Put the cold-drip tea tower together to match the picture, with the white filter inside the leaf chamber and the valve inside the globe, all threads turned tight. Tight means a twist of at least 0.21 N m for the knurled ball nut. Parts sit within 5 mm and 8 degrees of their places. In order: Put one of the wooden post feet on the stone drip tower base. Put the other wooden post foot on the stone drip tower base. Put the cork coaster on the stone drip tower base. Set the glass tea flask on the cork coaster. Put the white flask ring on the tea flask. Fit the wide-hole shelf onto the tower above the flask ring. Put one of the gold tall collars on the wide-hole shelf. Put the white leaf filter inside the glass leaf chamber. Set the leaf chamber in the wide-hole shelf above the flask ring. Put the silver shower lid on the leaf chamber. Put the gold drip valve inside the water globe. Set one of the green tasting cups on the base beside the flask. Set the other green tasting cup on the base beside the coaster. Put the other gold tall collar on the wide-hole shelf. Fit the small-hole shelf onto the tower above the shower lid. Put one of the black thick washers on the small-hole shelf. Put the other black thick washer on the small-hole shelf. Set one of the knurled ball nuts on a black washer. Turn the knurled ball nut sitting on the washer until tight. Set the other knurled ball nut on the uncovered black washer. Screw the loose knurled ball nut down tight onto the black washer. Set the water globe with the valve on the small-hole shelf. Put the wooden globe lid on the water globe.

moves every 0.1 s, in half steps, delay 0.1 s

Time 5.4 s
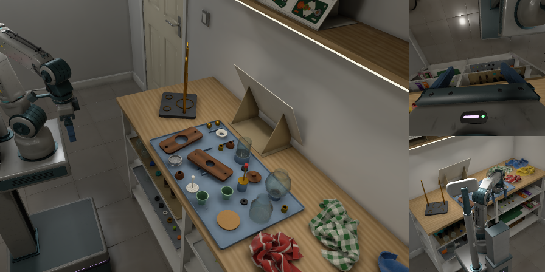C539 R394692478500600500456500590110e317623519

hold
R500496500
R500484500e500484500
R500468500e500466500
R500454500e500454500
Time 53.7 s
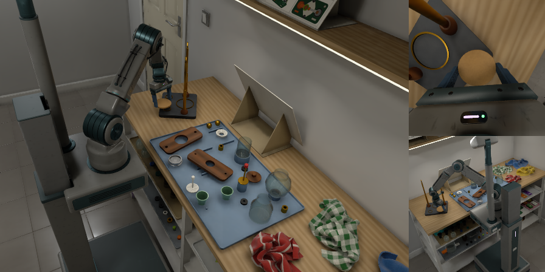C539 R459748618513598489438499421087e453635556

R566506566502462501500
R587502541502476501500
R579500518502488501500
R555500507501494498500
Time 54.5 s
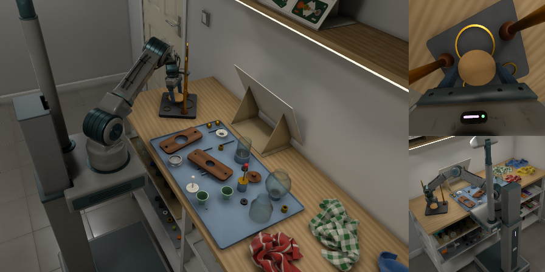C539 R478750634517598494467500406087e462650560

hold
hold
hold
hold
hold
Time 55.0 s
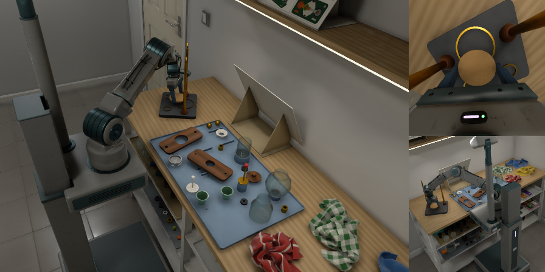C539 R479750634516599494467500406087e462650560

R511502496
R523506490
R539510485
R545512484
R539516485
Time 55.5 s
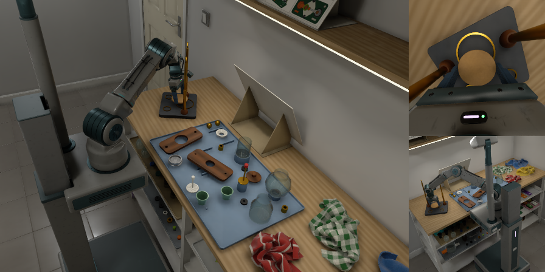C539 R483751632516599494467500406087e464650559

R529518489
R515518494
R507514498
R501508498
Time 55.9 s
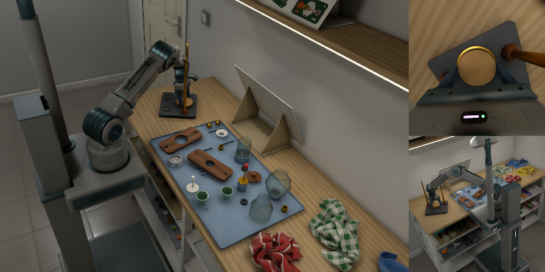C539 R489754630516599494467500406087e468652558

R500502500
hold
R500502500
R500502500500500500515
hold
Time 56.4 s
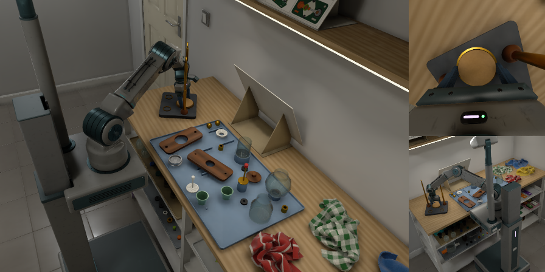C539 R490755630516599494467500406087e468653558

hold
hold
R500496500
R500482500
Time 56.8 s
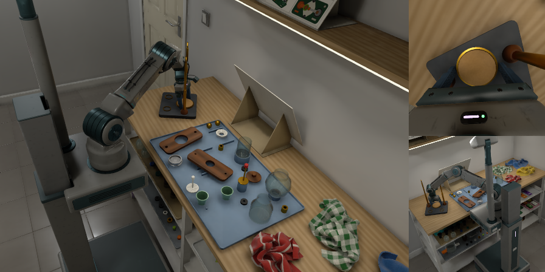C539 R490756630516599494467500406102e468653559

R498464499
R494440498
R484428498
R454442500
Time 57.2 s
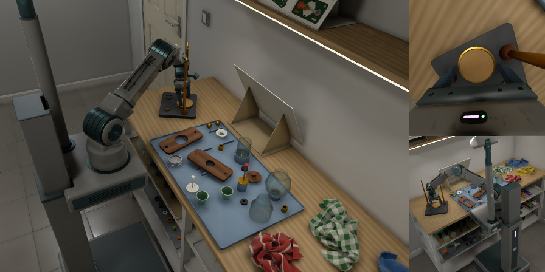C539 R489749630516598494467500406102e467649557

R420466496
R392486483498502499500
R384490464498504496500
R399490435498506493500
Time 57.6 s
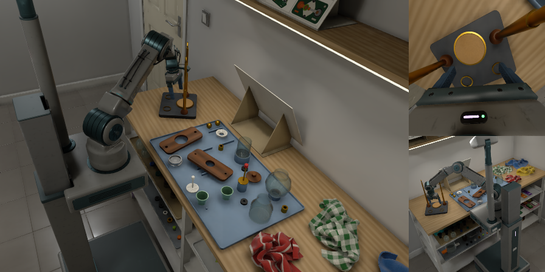C539 R475741629517598494466500406102e460639555

R424486411496508492500
R466482390495510491500
R504480380495510491500e488432440
R538482375495512491500
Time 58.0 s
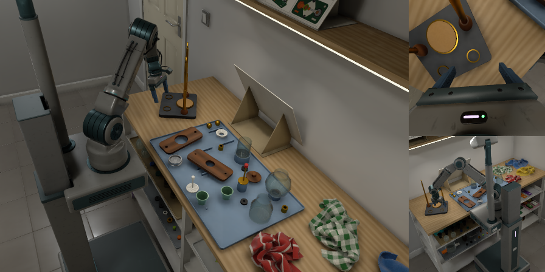C539 R459738612522597491461500408102e450625548

R558482378495512491500
R568482386495510491500
R573482389493510492500
R576484392493510492500
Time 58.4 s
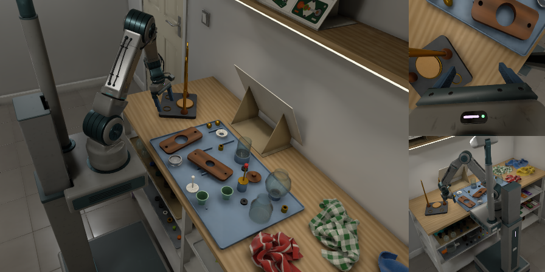C539 R469734587528595487455501411102e450613535

R577484393493510492500
R577484393495510491500
R576482392495510491500
R576482392495510491500
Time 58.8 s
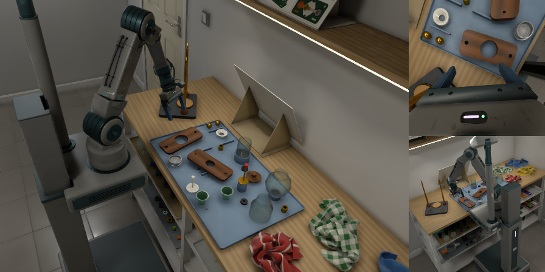C539 R485731565532593481448500414102e451607524

R577484393493510492500
R577484393493510492500
R577484393492510491500
R576482392493510490500
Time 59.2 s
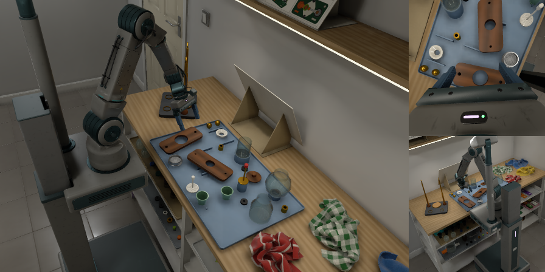C539 R501728543536590475442500418102e452603514

R576482392493510492500
R576482392493510492500
R577482393493510492500
R576484395493510492500
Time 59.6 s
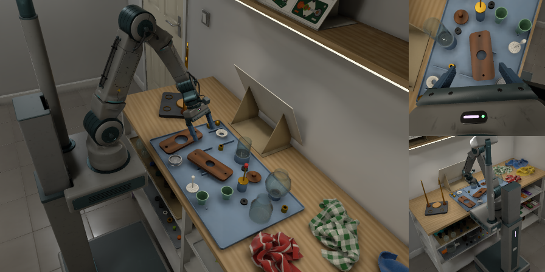C539 R517724520539587468437500423102e454602507

R576484395493510492500
R576484392492508491500
R576482392492508491500
R575482393492510491500
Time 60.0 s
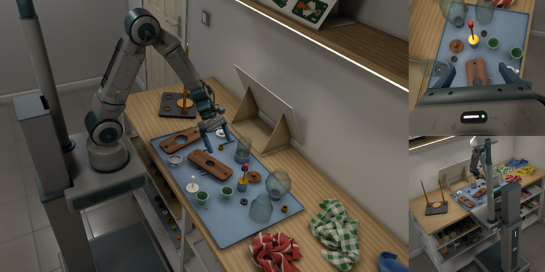C539 R533721499541583462432500427102e459603502

R576482395493510492500
R577486393493510492500
R576490392492508494500
R577498393492508494500
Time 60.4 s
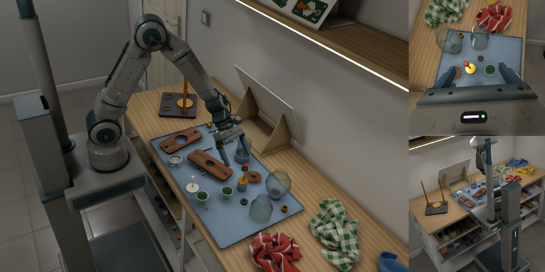C539 R549717476542579455427500432102e466605498

R576510397495506494500
R574524403496506495500
R567532413
R550530438498502499500
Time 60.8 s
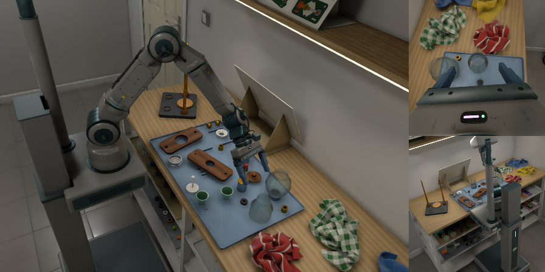C539 R565719455542575449423500436102e479613493

R531524463498500499500
R514512485
hold
hold
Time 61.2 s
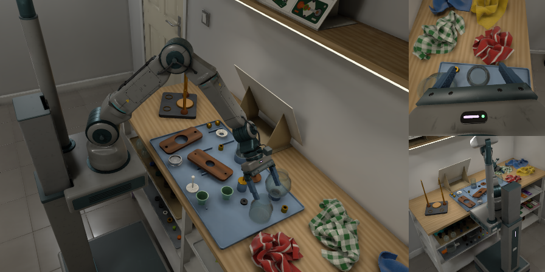C539 R573724445542574448423500436102e487619490

hold
hold
hold
R500516503500500500468
R499536504
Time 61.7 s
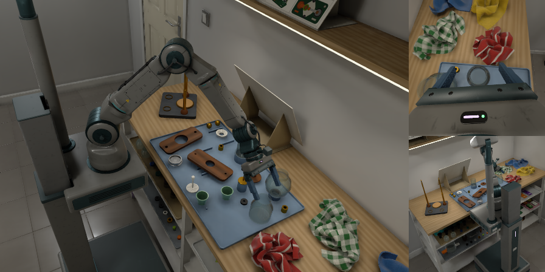C539 R573724445543574448423500436100e487619490

R498554506
R498560503
R499550502
R500534500
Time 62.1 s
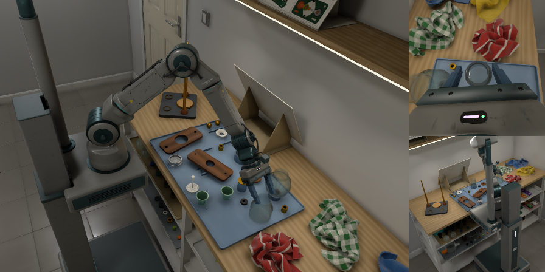C539 R572735446542574448423500436070e492625494

R500516500
hold
R500500500
hold
R500500500500500500494
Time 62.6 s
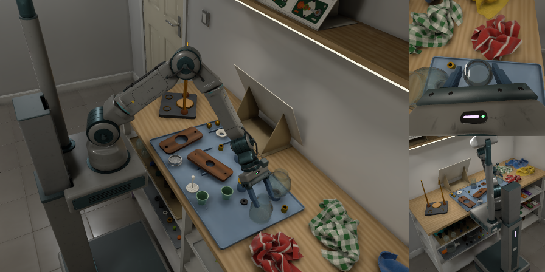C539 R573738446543574448423500436070e494628497

hold
R500500500500500500494
hold
R500500500500500500494
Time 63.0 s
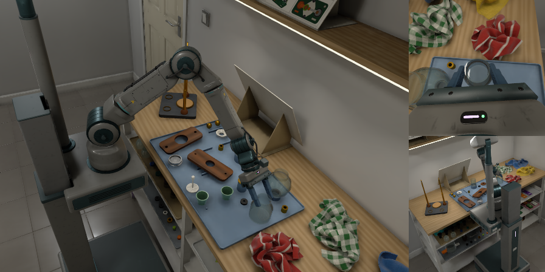C539 R572738446542574448423500436058e494628497

hold
R500498500
R500484500
R500462500500500500494
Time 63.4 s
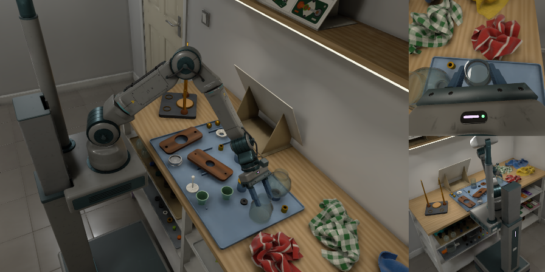C539 R573738446542574448423500436057e494628497

R498430499
R499406502
R499386502
R495376506
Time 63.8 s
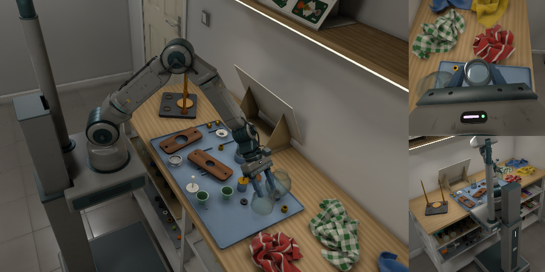C539 R573723447543574448423500436056e487620491

R483380522500498500500
R469394547500494500500
R450426575500492500500
R437458595500490500500
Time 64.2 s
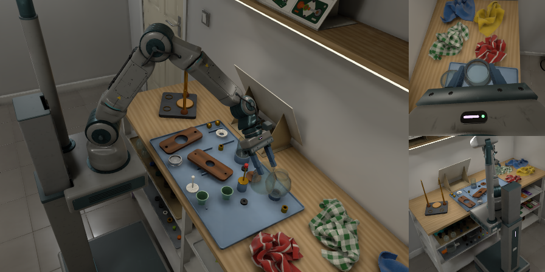C539 R568700453544574450425500434056e472607486

R429482605500488500500
R427492608500488500500
R425498607500490500500
R425498607500490500500
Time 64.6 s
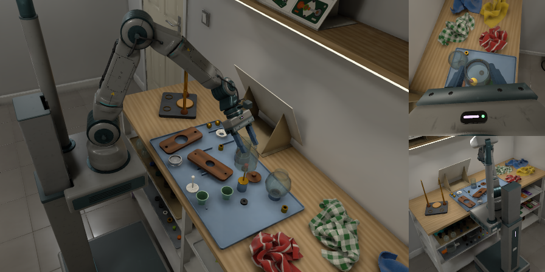C539 R553696474548574453430500428056e457600491

R426498609500488500500
R426498609500488500500
R427498608500488500500
R427498608500488500500
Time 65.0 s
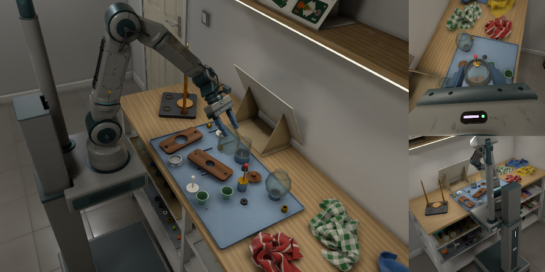C539 R537695496552574457436500423056e445597493

R426496609500488500500
R426496609502490501500
R426498609502490501500
R429498609500488500500
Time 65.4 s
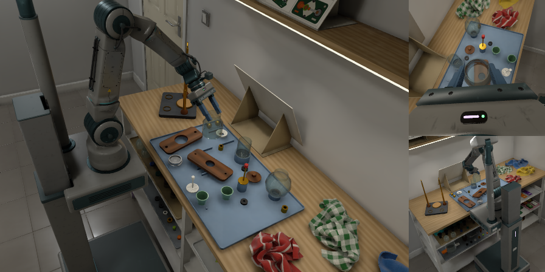C539 R522694518555574462443500418056e438595495

R427498611500488500500
R426496609500488500500
R427496608500488500500
R427496608500488500500
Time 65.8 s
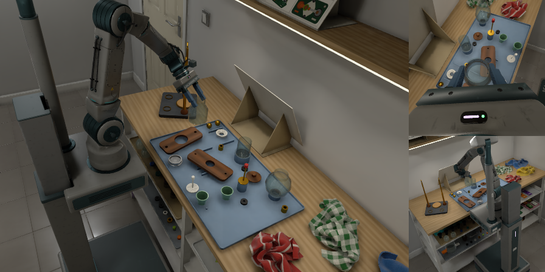C539 R506694541558574466450500413056e437596500

R427496608502488501500
R427496608502488501500
R427496608500488500500
R427500608500488500500
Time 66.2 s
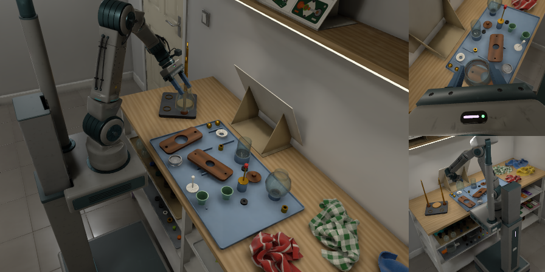C539 R491693563561574472458500409056e437598508

R430504610500488500500
R435506611500488500500
R441514613500488500500
R447522615500488500500
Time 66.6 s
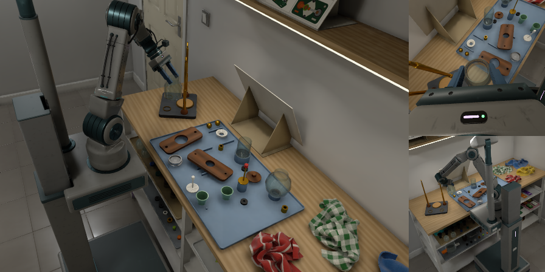C539 R476694586563574476465499406056e439603522

R454532616501488498500
R464542616503488500500
R481554614502490501500e509576590
R503564608500490500500e514584587
